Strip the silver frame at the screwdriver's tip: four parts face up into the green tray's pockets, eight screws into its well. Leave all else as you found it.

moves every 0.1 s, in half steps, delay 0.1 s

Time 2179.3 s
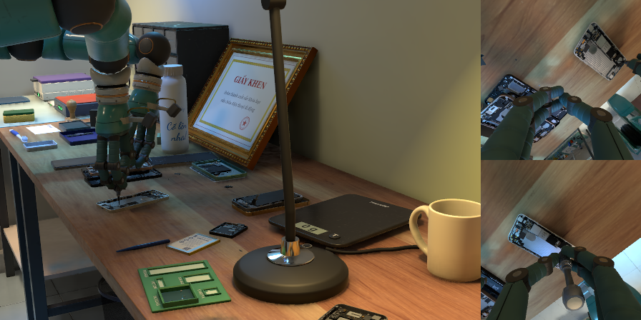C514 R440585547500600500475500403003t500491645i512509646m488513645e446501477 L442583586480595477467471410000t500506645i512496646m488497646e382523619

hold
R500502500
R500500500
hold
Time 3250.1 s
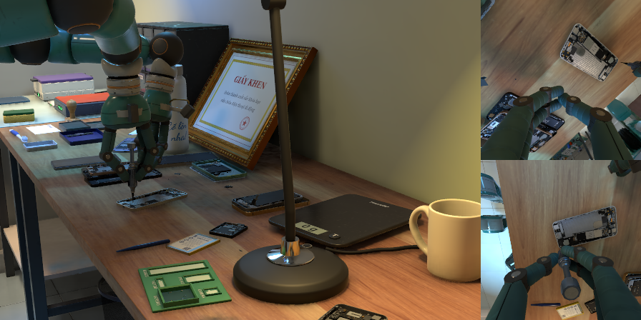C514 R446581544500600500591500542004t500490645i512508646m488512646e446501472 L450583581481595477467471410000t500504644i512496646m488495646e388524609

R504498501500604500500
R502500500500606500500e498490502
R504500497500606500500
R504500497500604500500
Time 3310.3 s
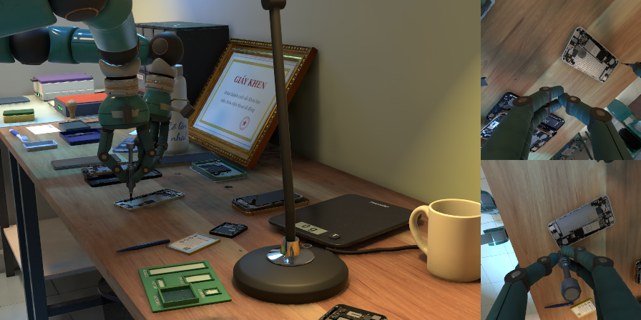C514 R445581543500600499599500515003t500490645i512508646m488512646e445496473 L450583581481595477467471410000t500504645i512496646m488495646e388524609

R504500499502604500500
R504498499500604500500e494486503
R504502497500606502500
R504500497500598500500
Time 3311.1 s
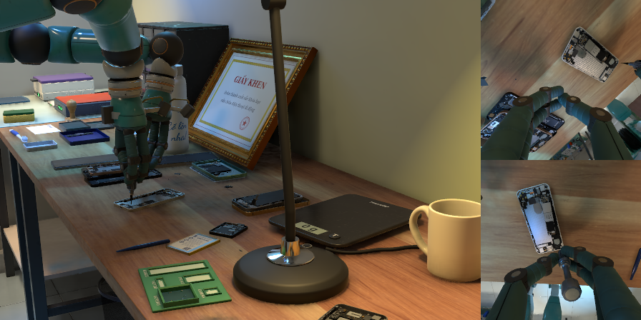C514 R446582542500600500554500416003t500490645i512508646m488512646e445495474 L450583581481595477467471410000t500504645i512496646m488495646e388524609

hold
R500504500
R500504500
hold
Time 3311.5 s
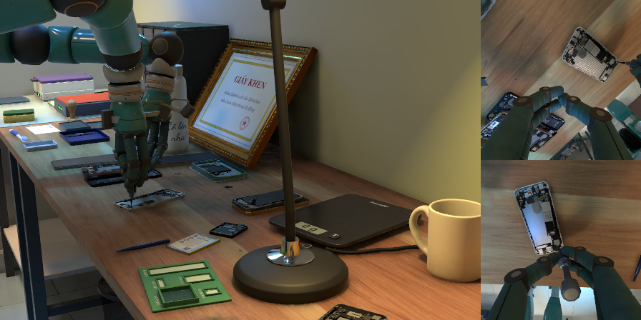C514 R446583542500600500554500416004t500490645i512509646m488512645e445495474 L450583581481595477467471410000t500504645i512496646m488495646e388524609

Rt500516492i500493497m500482491
Rt500518491i500491497m500480491
Rt500520489i500489495m500479489
hold
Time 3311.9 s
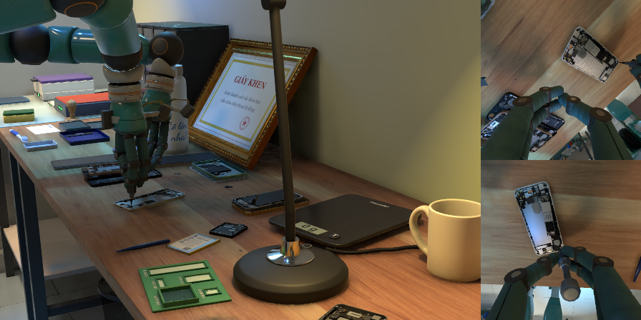C514 R446583542500600500554500416003t500490645i512508646m488512645e445495474 L450583581481595477467471410000t500504645i512496646m488495646e388524609

hold
R500500498i500490496m500479490
R500496498
Rt500517491i500492497m500480491
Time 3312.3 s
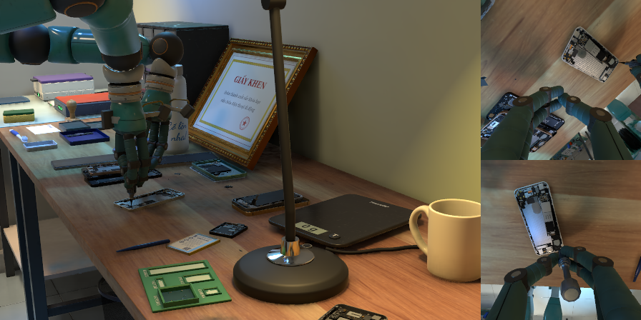C514 R446583542500600500554500416003t500490645i512508646m488512645e445495474 L450583581480595477467471410000t500504645i512496646m488495646e388524609

R498496500t500513494i500495498m500484493
R498500500e498494502
Re498494502
R500504500
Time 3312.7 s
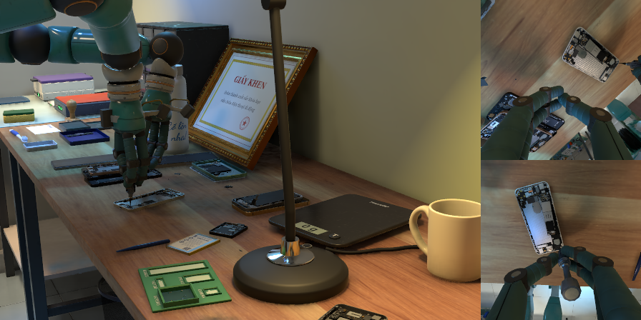C514 R446583542500600500554500416004t500490645i512509646m488512645e445495474 L450583581481595477467471410000t500504645i512496646m488495646e388524609

R500506500
hold
R500504500t500516492i500493497m500482492
Rt500518491i500491496m500480491
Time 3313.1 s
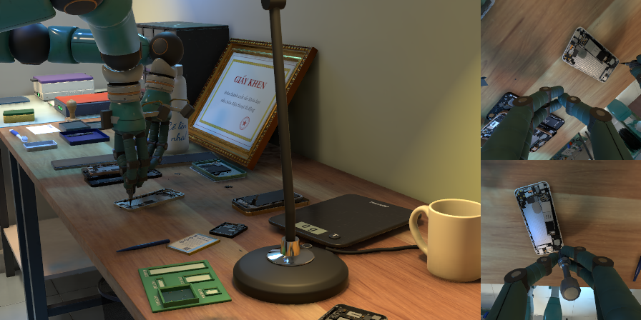C514 R446583542500600500554500416004t500490645i512508646m488512645e445494474 L450583581481595477467471410000t500504645i512496646m488495646e388524608

Rt500520489i500489495m500479489
hold
Rm500479490
R500504500500496500500i500490496
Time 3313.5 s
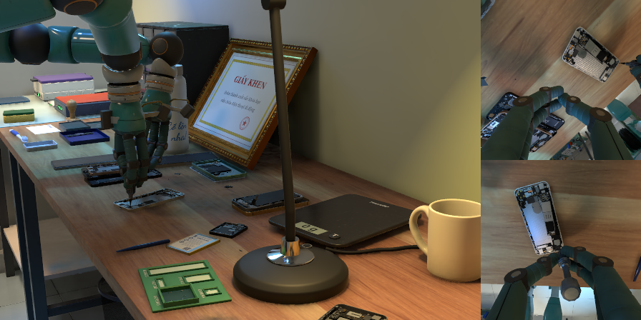C514 R446583542500600500554500416003t500490645i512508646m488512645e445494474 L450583581481595477467471410000t500504645i512496646m488495646e388524608

R500504500500476500500
R498504502500452500500
R498504502500432500500
R496504503500420500500e502506502
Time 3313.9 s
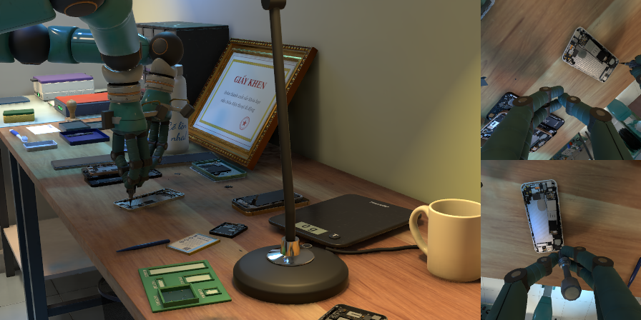C514 R446584543500600500572500431003t500490644i512508646m488512645e445496474 L450583581481595477467471410000t500504645i512496646m488495646e388524608

R496504501500416500500
R496504501500414500500
R498506500500414500500e502510500
R498506500500414500500
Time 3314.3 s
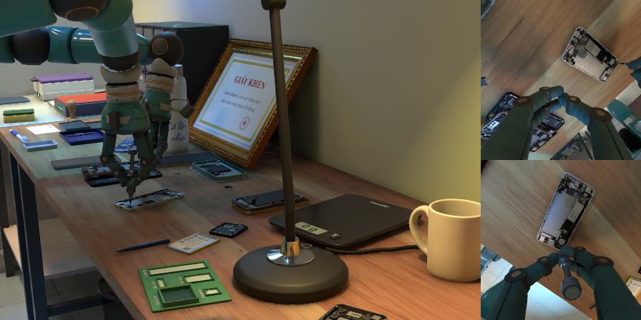C514 R445584543500600500599500485003t500490644i512508646m488512645e446497474 L450583581481595477467471410000t500504645i512496646m488495646e388524609

R496504499498414500500
R495504497498414500500e502508498
R497504496500414500500
R498504498500420500500e501506496
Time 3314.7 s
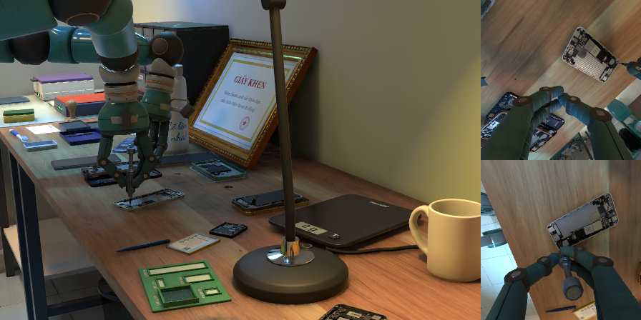C514 R444583543500600500589500546003t500490644i512508646m488512645e446498473 L450583581481595477467471410000t500504645i512496646m488495646e388524608

R498506498500448500500
hold
hold
hold
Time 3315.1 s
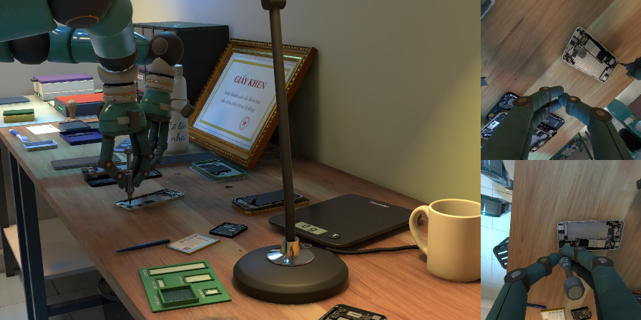C514 R444584543500600500571500570003t500490644i512508646m488512645e446499473 L450583581481595477467471410000t500504645i512496646m488495646e388524608

R500504498498470500500
R499504496498438500500e500502502
R497504496498414500500
R497504494500402500500
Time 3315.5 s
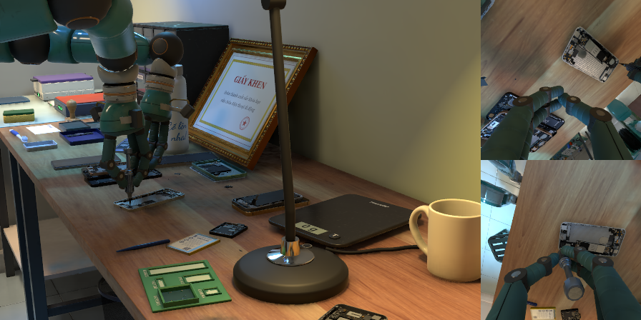C514 R444584543500600500555500584003t500490644i512508646m488512645e446499473 L450583581481595477467471410000t500504645i512496646m488495646e388524608

R499504494500396500500e501504494
R501504494498394500500
R501504496498394500500
R501504496498394502500
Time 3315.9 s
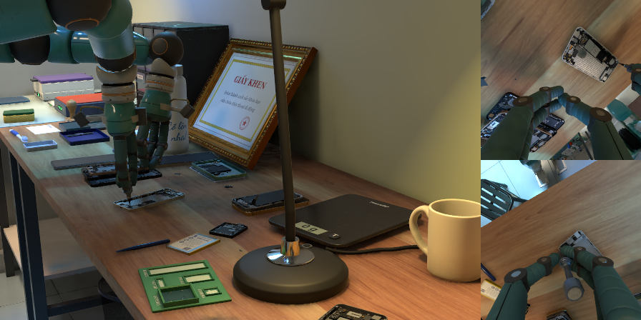C514 R444583542500600500484500599003t500490644i512508646m488512645e446500471 L450583581481595477467471410000t500504645i512496646m488495646e388524609

R503504495500394500500e501506494
R503504495500402500500
R502504498500438500500
R502504498498476500500
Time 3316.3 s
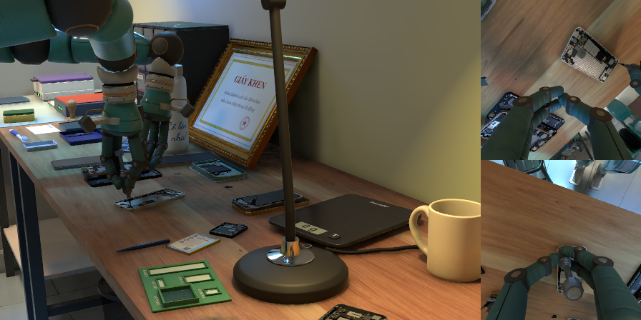C514 R444583541500600500418500557003t500490644i512508646m488512645e447502470 L450583581481595477467471410000t500504645i512496646m488495646e388524609

hold
R500504500
R500504500500496500500
R502504500500470500500
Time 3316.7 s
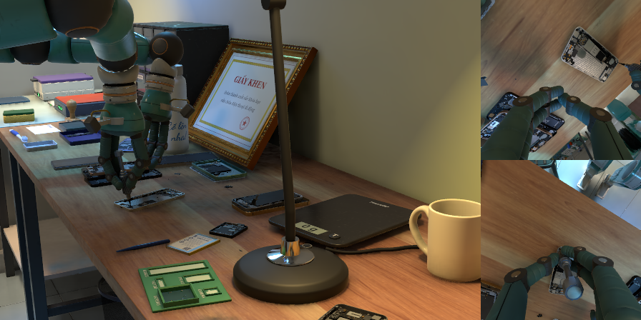C514 R444583541500600500415500552003t500490644i512508646m488512645e447502470 L450583581481595477467471410000t500504645i512496646m488495646e388524609

R502504498500442500500e500500500
R504504497500418500500
R504504499500402500500t500519490i500489495
R504504499498396500500e500504502
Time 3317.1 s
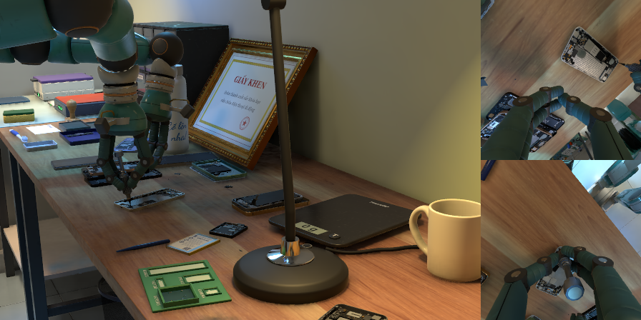C514 R445583541500600500400500509003t500490644i512508646m488512645e447503469 L450583581481595477467471410000t500504645i512496646m488495646e388524609

R504506501498396500500
R502506502498396500500
R502504502500394502500
R502504502500394502500e501504504
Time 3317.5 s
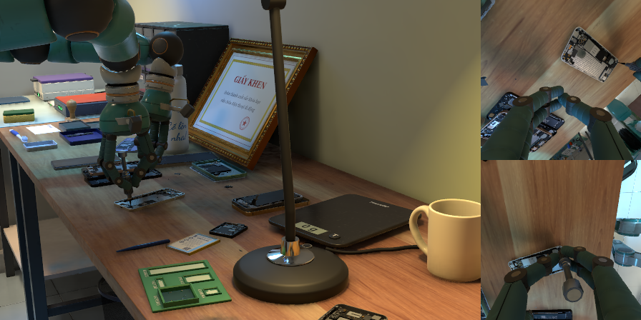C514 R446583541500600500422500437003t500490644i512508646m488512645e447504469 L450583581481595477467471410000t500504645i512496646m488495646e388524608

R502506502500402500500
R500504502500438500500
hold
R500506500498496500500
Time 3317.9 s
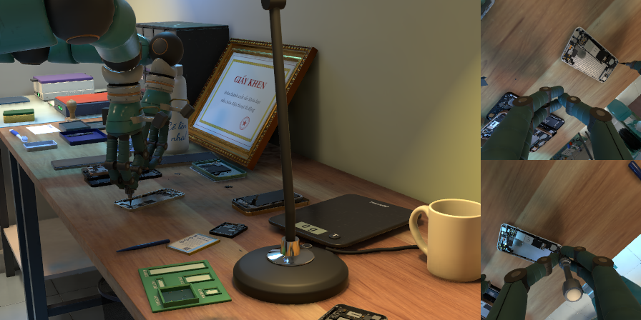C514 R446583541500600500466500406003t500490644i512508646m488512645e447504470 L450583581481595477467471410000t500504645i512496646m488495646e388524609

hold
hold
hold
hold
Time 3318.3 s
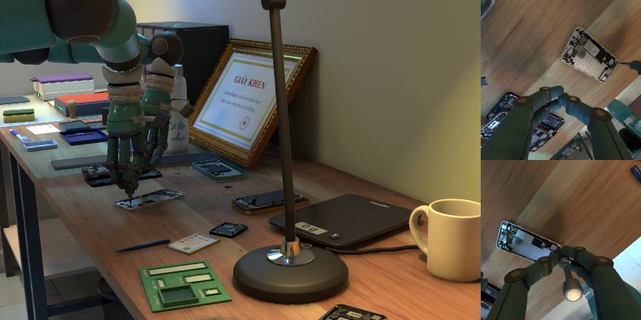C514 R446583542500600500468500405003t500490644i512508646m488512645e447504470 L450583581481595477467471410000t500504645i512496646m488495646e388524609

hold
hold
hold
hold
